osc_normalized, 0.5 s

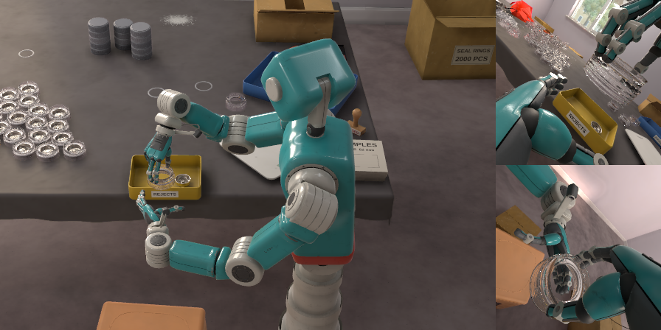R 386 -97 193, 0 0 -100, 38 92 0, 51, tips 9 1 82, 16 62 83, 4 63 82, -6 28 37, -14 27 34. L 376 -74 130, -42 -91 0, -91 42 3, 63, tips 10 24 69, 14 -87 70, 3 -88 71, -8 -88 68, -20 -83 54. Camera 132 1244 1311, 3 -78 -63, -100 -7 4

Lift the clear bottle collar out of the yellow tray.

[-0.030, 0.126, 0.000, -0.007, 0.002, 0.094, -0.15, 0.000, 0.000, 0.000, 0.000, 0.000, 0.000, 0.000, 0.000, 0.000, 0.000, 0.000, 0.000, 0.000, 0.000, 0.000, 0.001, 0.002, 0.000, 0.000, 0.000, 0.000, -1.00, 0.000, 0.000, 0.000, 0.000, 0.000, 0.000, 0.000, 0.000, 0.000, 0.000, 0.000, 0.000, 0.000, 0.000, 0.000]
